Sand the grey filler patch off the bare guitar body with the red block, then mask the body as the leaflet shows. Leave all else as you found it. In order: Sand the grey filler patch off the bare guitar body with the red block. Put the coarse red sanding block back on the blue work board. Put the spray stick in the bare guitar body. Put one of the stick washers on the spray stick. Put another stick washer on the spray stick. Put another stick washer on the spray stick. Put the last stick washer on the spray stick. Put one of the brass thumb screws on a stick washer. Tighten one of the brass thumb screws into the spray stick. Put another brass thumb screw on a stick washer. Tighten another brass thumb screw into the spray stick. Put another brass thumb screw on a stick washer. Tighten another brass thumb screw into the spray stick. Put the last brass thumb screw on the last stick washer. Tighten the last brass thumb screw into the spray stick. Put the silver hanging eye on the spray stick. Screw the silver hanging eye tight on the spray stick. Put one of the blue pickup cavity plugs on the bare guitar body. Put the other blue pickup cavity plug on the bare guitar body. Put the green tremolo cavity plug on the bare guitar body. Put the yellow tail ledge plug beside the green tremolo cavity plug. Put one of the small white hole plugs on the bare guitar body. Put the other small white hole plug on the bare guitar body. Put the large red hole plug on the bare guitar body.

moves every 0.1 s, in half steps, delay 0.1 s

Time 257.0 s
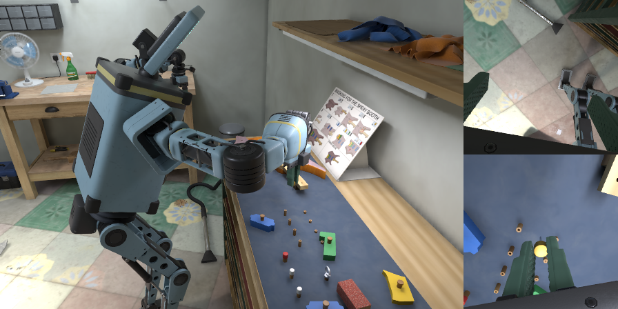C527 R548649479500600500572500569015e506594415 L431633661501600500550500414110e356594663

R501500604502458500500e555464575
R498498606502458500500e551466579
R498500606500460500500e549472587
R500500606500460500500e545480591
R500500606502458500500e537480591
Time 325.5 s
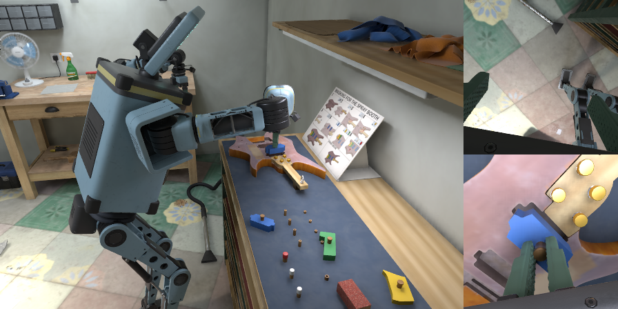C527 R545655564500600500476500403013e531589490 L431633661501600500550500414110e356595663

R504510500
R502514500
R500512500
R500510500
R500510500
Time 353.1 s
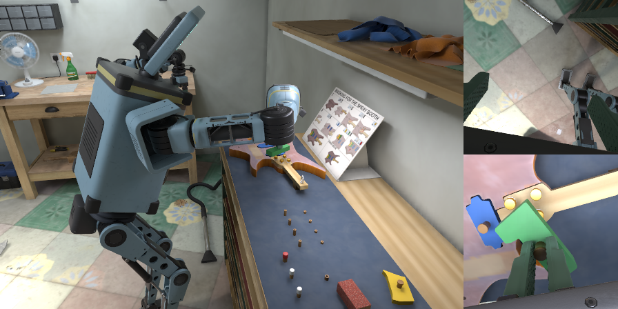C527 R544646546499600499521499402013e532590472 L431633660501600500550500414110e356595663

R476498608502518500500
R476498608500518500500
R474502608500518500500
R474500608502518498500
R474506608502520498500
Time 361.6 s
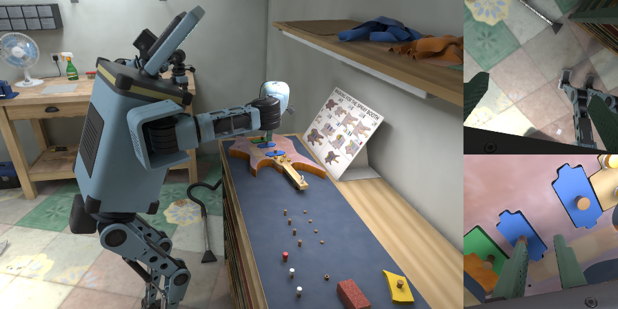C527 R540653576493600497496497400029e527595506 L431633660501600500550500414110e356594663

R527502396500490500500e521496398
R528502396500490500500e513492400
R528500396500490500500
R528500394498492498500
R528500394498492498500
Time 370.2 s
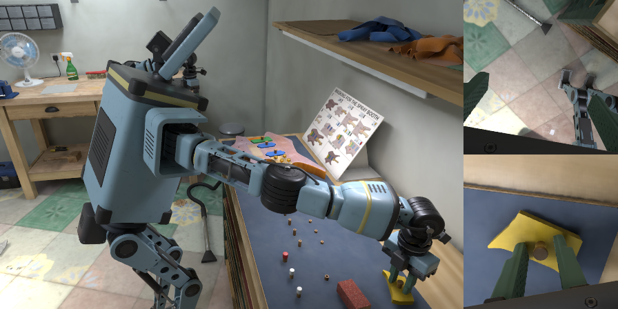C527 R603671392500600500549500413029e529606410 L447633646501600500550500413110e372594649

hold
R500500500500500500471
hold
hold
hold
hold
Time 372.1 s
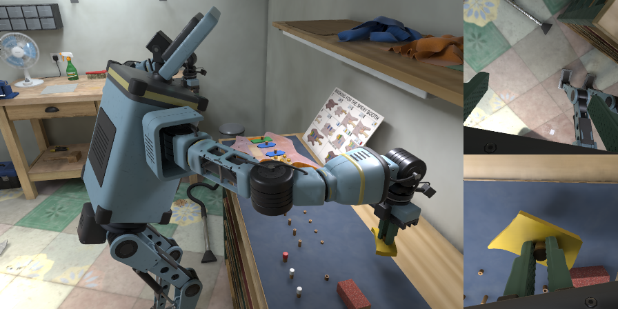C527 R596649414501600499538499408013e521600401 L447633646501600500550500413110e372594649

R465502610500518500500
R467502610500518500500
R467504608502518502500
R467502606502518502500
R467500606500518500500
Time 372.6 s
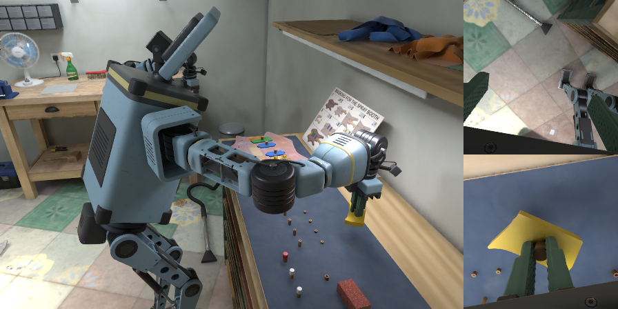C527 R587650443500600499522499402013e522599403 L447633646501600500550500413110e372594649

R465502608500518500500
R465502608502518500500e532494538
R467500608502518500500
R467498606502518500500
R465502606500518500500
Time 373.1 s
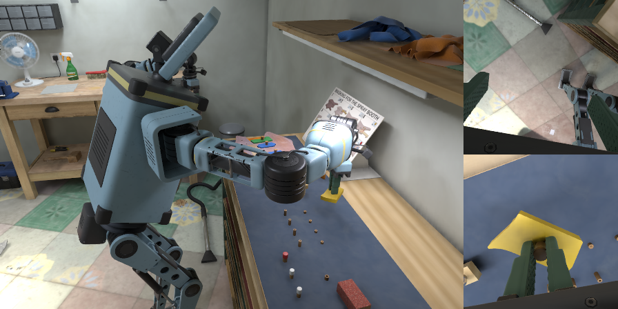C527 R578650472501600500505500400013e531599413 L447633646501600500550500413110e372594649

R467500606500518500500
R467500606500518500500e536496568
R465500606502518500500e534494574
R465500608502518500500e530496576
R467500608502518500500e528498584
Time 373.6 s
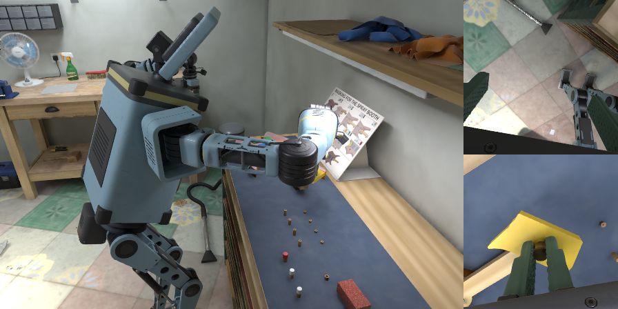C527 R569650500501600499488500401013e540598430 L447633646501600500550500413110e372595649

R467502606500518500500e524498588
R465500606500518500500e518498590
R465500606500518500500e512498594
R465500606502518500500e507500598
R465502606502518500500e501500598
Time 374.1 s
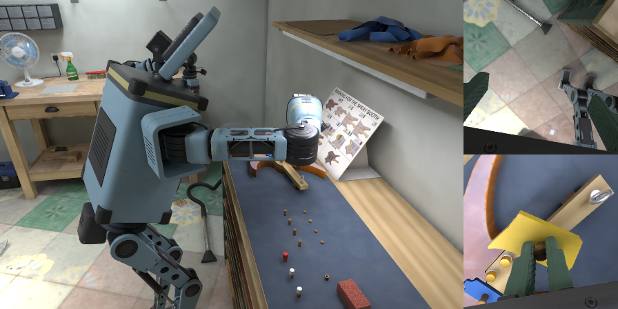C527 R560650529500600499472500404013e546598455 L447633646501600500550500413110e372594649

R465500606500516500500e493500600
R467498606500516500500e485498602
R465502606500518500500e477500602
R465502606502518500500e471498602
R465500606502518498500
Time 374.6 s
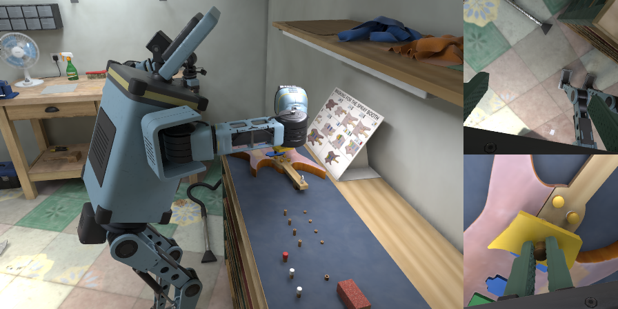C527 R552651558500600499456499410013e544598483 L447633646501600500550500413110e372594649

R465502602500518498500
R470500590500516500500
R476504572502514500500
R486506550502510500500
R492506530
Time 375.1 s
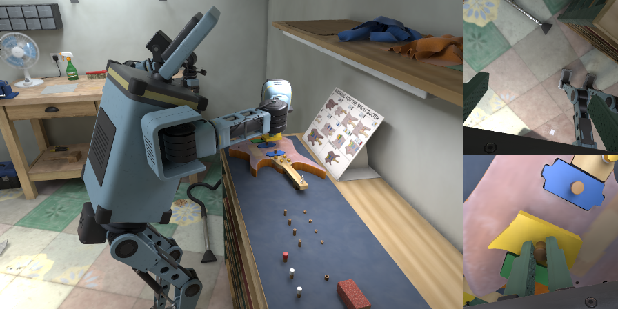C527 R544651584500600499443500418013e532598508 L447633646501600500550500413110e372594649

R496504514
hold
hold
R500500500
hold
B499504500
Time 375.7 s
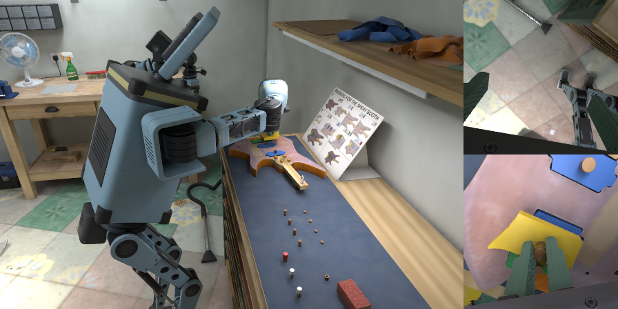C527 R542652588500600500441500419013e529599513 L447633646501600500550500413110e372594649

B498511500
B497519500
B496526501
B496530501
B495531501
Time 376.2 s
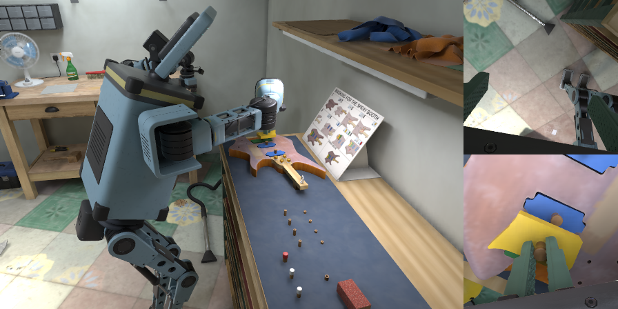C527 R539652592500600500441500419013e524599519 L443633650501600500550500413110e367594655

B495530500
B496527500
B497521500
B498513501
B499505500
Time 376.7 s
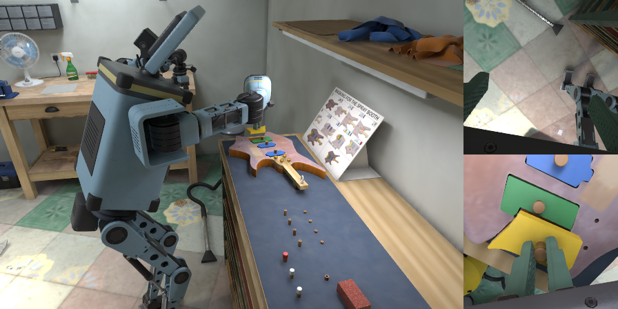C527 R528652606500600500441500419013e514599531 L432633664501600500550499413110e357594666

hold
hold
hold
hold
hold
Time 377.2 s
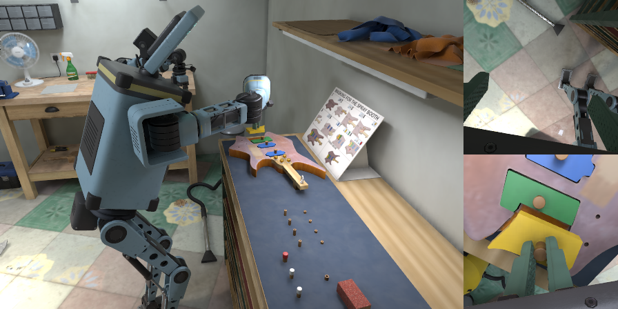C527 R527652606500600500441500419013e514599531 L431633665501600500550500413110e356594667

hold
hold
R502502500
R502508502
R502522502
R500532500
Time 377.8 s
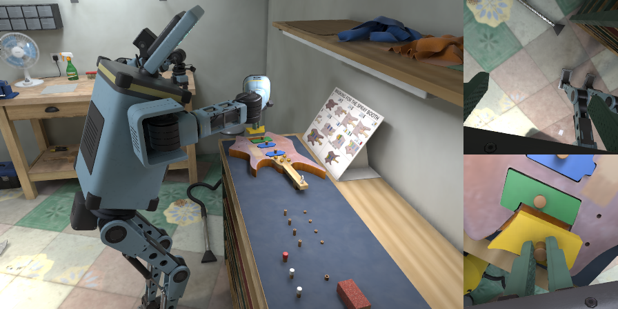C527 R527652607500600500441500419013e513599532 L431633665501600500550500413110e356594667

R500530500
R500520500
R500510500
hold
hold
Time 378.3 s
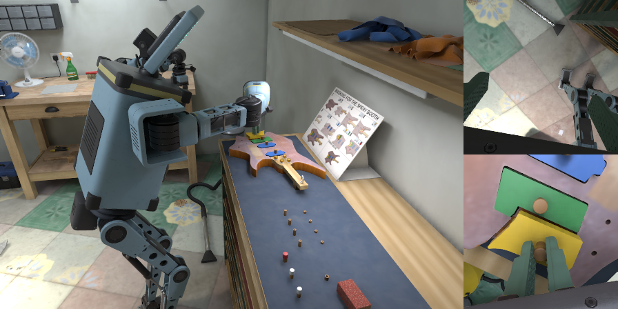C527 R527659607500600500441500419013e513603532 L431633665501600500550500413110e356594667

hold
hold
hold
R500498498
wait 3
R500504506502500500500
R500508510
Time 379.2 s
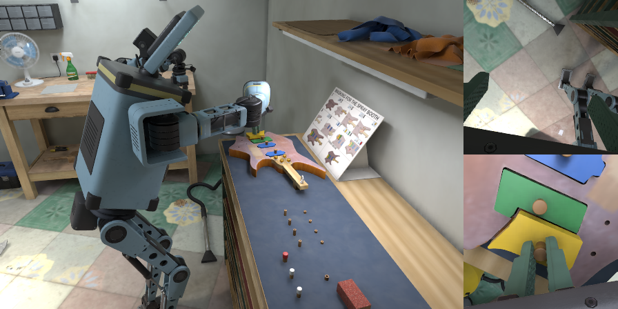C527 R527659607500600500441500419013e514603532 L431633665501600500550500413110e356594667

R500510506502500500500
R500510502
R502510500
R500512500
R498512500
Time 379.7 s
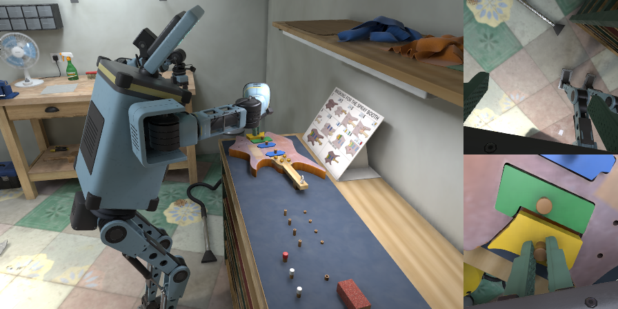C527 R528661608500600501441501419013e513604532 L431633665501600500550500413110e356594667

R500510500
R502506498
R500504498
R500502496
R502500496
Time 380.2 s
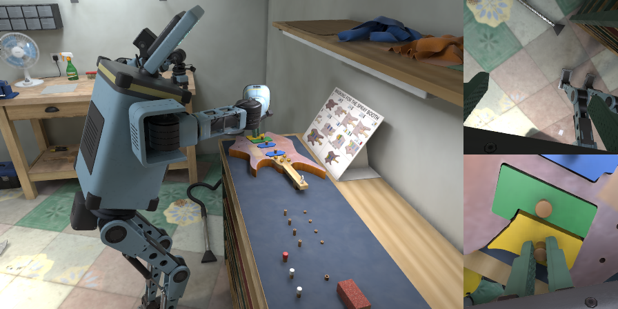C527 R528663608500600501441501419013e513605532 L431633665501600500550500413110e356594667

R502502496
hold
hold
R500502498500500500510
hold
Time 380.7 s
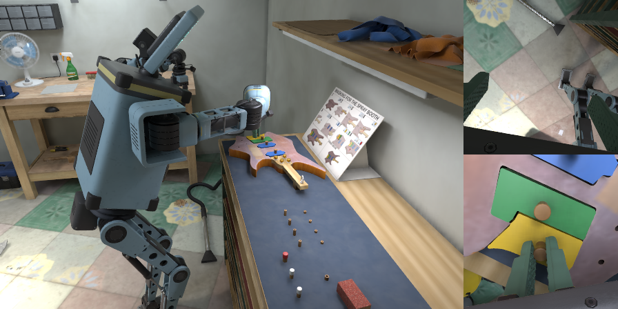C527 R528663607500600501441501419014e514605531 L431633665501600500550500413110e356594667

hold
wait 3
R500488500
R502474498
R512468488
R520474474498500500500
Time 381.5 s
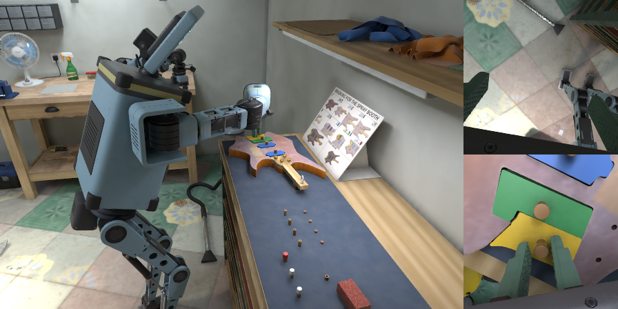C527 R528661607500600501441501419023e514604531 L431633665501600500550500413110e356594667

R526486466
R524496470e518490474
R518500476
R512498486
R506502492
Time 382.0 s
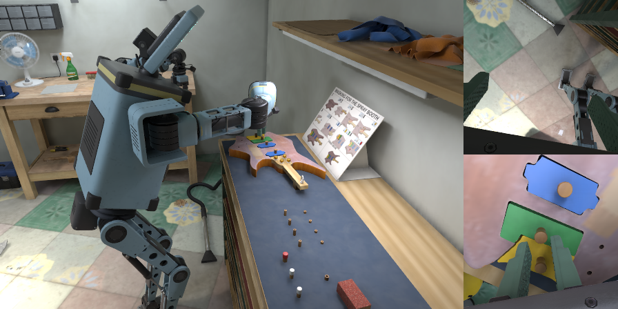C527 R534657599500600501441501419023e519601524 L431633665501600500550500413110e356594667

R502502498498500500500
hold
R500500500
R500500500500500500477
hold
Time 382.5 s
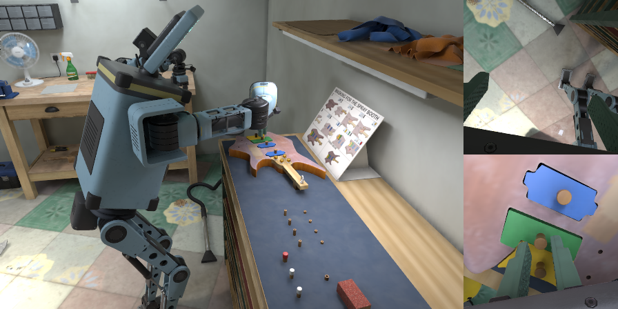C527 R534658598500600500441500419023e519602524 L431633665501600500550500413110e356594667

R500500500
hold
R500502500
hold
R500504500
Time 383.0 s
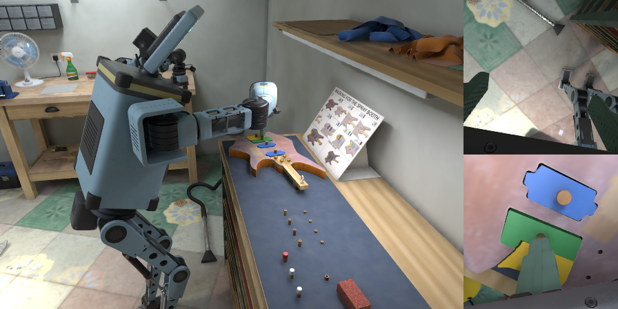C527 R534657598500600500441500419000e519602524 L431633665501600500550500413110e356594667

R500504500
R500506500
R500510500
R500514500
R500518500
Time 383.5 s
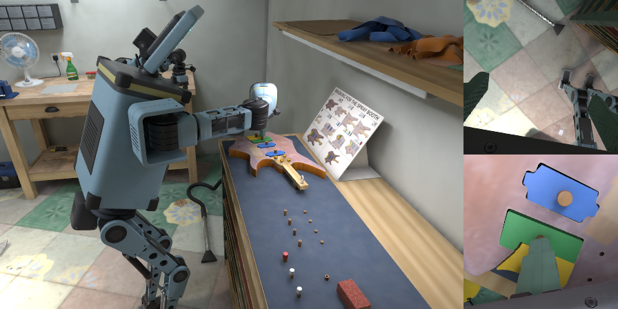C527 R534659598500600500441500419000e519603524 L431633665501600500550500413110e356594667

R500524500
R502532500
R502538500
R502546500
R502550500
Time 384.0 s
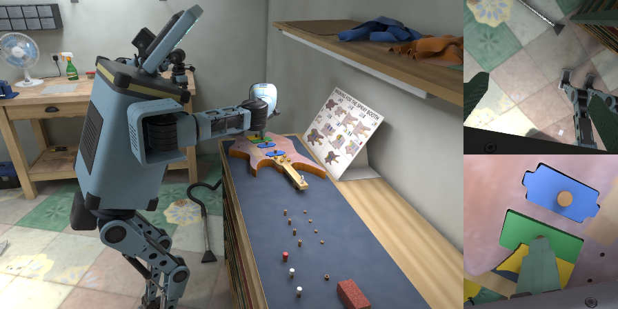C527 R534659598501600500441501419000e519603524 L431633664501600500550500413110e356594667

R502552500
R502552500498500502500
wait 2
R502538500
R502522500
R500506500
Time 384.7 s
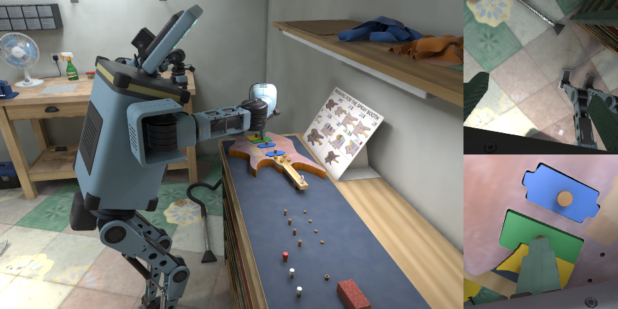C527 R534659598501600501441501419000e519603524 L431633664501600500550500413110e356594667

R500494500
R500490500
hold
R500498500
hold
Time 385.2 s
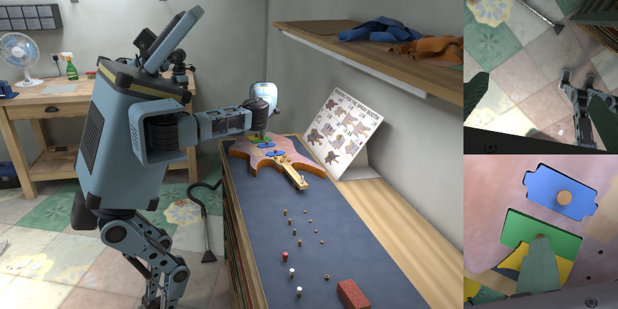C527 R534658598500600500441500419000e519603524 L431633665501600500550500413110e356594667

R502500498500500500524
R500490482
R500482460
R503484430e539488424
R505492406500498500500e543490402
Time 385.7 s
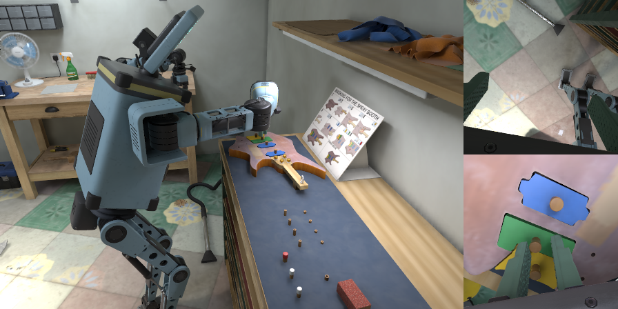C527 R534655594500600500441500419024e522602519 L431633665501600500550500413110e356594667

R505498394e539498390
R503498392500498500500e529500390
R503502390e521504392
R505500392500498502500e513500392
R503504390498498502500
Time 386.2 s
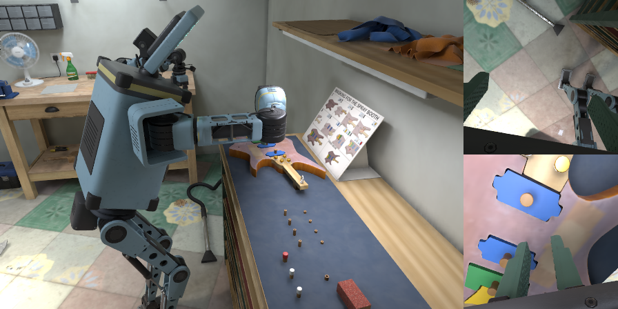C527 R535654570501600501442501418024e531600491 L431633665501600500550500413110e356594667

R503500392498498500500
R503502392
R505502392500498502500
R505502392
R503502392498498500500e469494400
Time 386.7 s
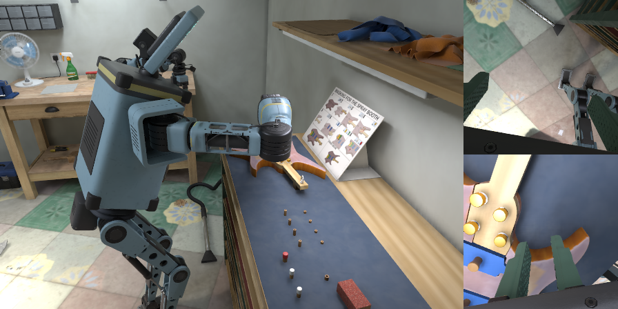C527 R535654541501600500444501417024e529601462 L431633665501600500550500413110e356594667

R503500394498498500500e461492400
R503500394498498500500e455496404
R503502392498498500500e447498404
R503502392e441498410
R503498392500498500500
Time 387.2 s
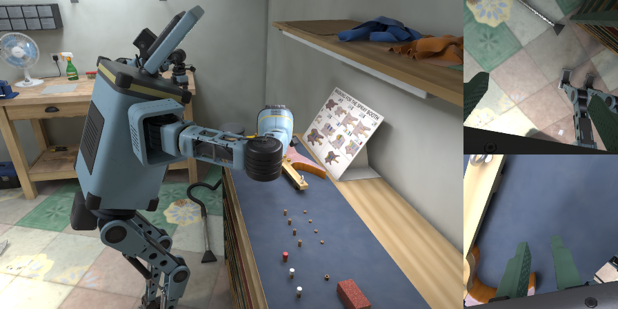C527 R536655509500600500445500416024e518600435 L431633665501600500550500413110e356594667

R503502392
R503502392498498502500
R503500392
R503500392500498500500
R503500392500498500500
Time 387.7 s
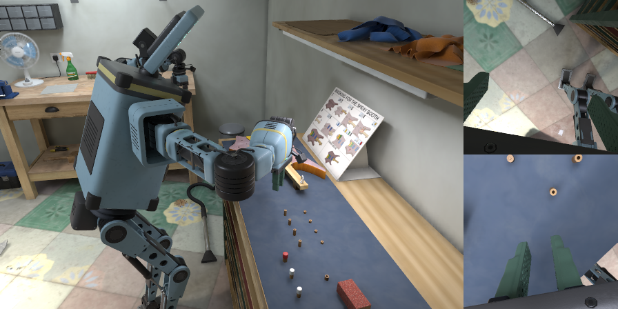C527 R536654480500600500447500415024e498600414 L431633665501600500550500413110e356594667

R503500392
R503500394498498500500e428498463
R503502394e434502471
R503500394500498500500e436502476
R501500392e442500482
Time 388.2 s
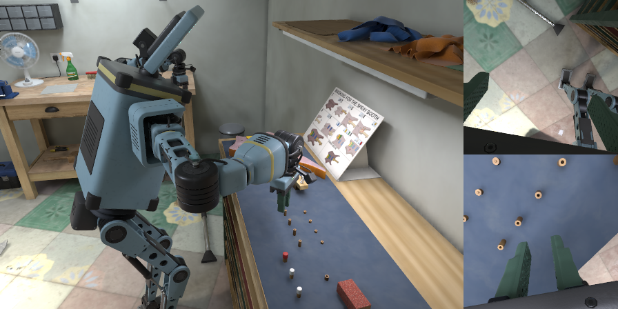C527 R537654451500600500448500414024e478599402 L431633665501600500550500413110e356594667

R501500392498498500500e450500486
R503500392498498500500e460500490
R503500394500498500500e464498492
R501502394e470498494
R503500394498498500500e480500496
